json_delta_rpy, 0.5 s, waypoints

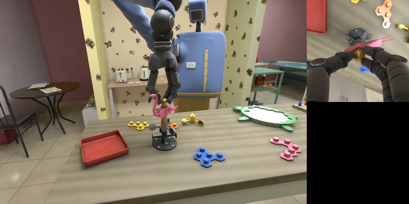R 775 -205 205, 0 0 -100, -66 75 0, 16, tips 0 -20 176, 15 19 178, -15 19 178. Camera 1355 -154 403, -93 -14 -34, -14 99 -4

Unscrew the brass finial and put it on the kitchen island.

{"arm": {"position": {"x": 1.4, "y": 3.4, "z": 0.4}, "rotation": {"roll": -0.5, "pitch": -0.3, "yaw": 59.0}, "grip": 0.01, "thumb": {"thumb_x": 0.0, "thumb_y": 8.5, "thumb_z": -3.2}, "index": {"index_x": 0.0, "index_y": -7.4, "index_z": -2.4}, "middle": {"middle_x": 0.0, "middle_y": -6.8, "middle_z": -2.4}}}
